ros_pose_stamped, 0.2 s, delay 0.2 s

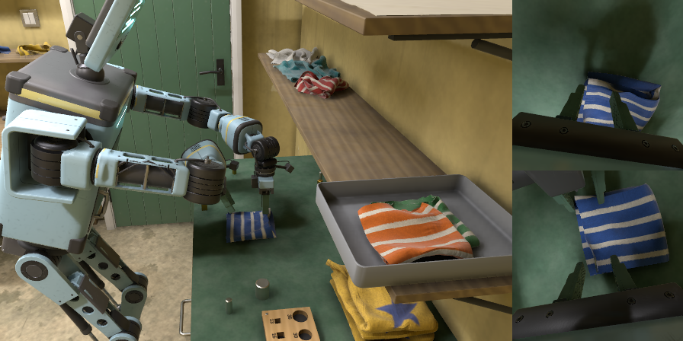R 448 37 851, 44 -7 -90, -4 -100 6, 42. L 563 32 839, -1 -10 -99, -4 -99 10, 42. Base. Camera 402 -1127 1600, 10 88 -47, 99 -11 0
right_pose: {position: {x: 0.4484, y: 0.0370, z: 0.8508}, orientation: {x: 0.974, y: -0.011, z: 0.224, w: 0.035}}
right_gripper: {position: 0.0419}
left_pose: {position: {x: 0.5630, y: 0.0322, z: 0.8394}, orientation: {x: 0.998, y: -0.021, z: -0.003, w: 0.051}}
left_gripper: {position: 0.0421}
base: {forward: 0.0000, left: 0.0000, turn_left: 0.000}

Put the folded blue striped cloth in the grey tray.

right_pose: {position: {x: 0.4491, y: 0.0396, z: 0.8652}, orientation: {x: 0.974, y: -0.015, z: 0.228, w: 0.017}}
left_pose: {position: {x: 0.5638, y: 0.0354, z: 0.8545}, orientation: {x: 0.999, y: -0.021, z: -0.001, w: 0.024}}
base: {forward: -0.0001, left: -0.0002, turn_left: 0.000}
